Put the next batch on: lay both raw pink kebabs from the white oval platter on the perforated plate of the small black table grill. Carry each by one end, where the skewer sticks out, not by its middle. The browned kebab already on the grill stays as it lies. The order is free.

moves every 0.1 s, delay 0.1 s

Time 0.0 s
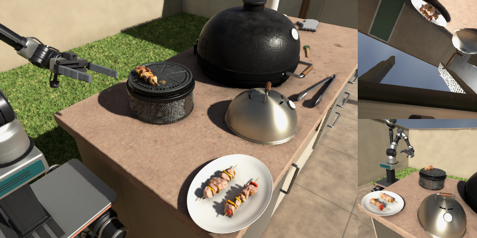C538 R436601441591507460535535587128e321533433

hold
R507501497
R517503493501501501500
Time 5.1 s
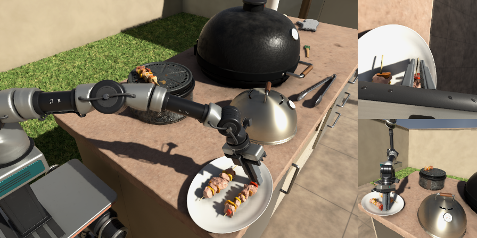C538 R567679395544590494568463437014e450599406

hold
R500500500500500500486
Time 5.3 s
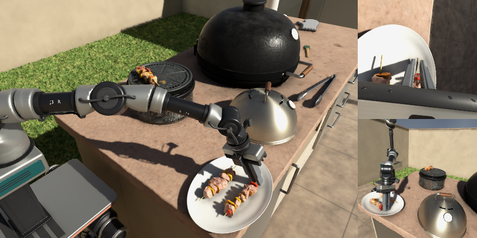C538 R567679395544590494568463437014e450600405

hold
hold
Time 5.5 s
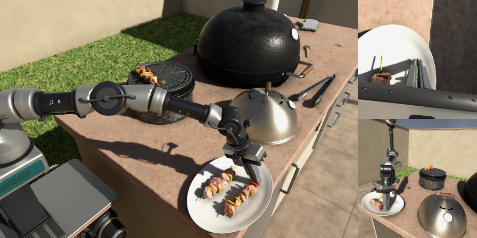C538 R567679395544590494568463437003e450600405

hold
hold
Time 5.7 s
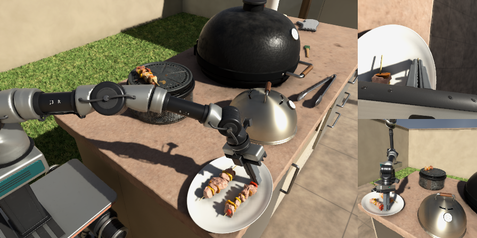C538 R567679395544590494568463437002e450600405

hold
R500496500
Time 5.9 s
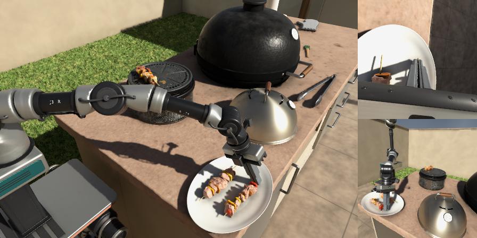C538 R567679395544590494568463437002e450600405

R500490500
R500480500
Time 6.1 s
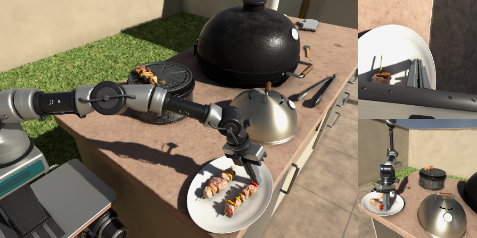C538 R567678395544590494568463437002e450600405

R499473500
R499469500
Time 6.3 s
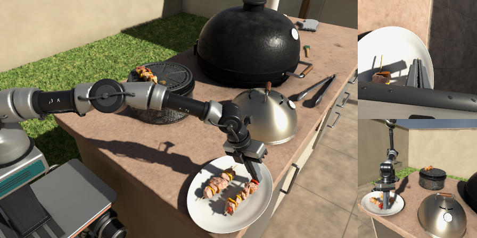C538 R568674395544590494568462437002e450598406

R499471499
R500477500
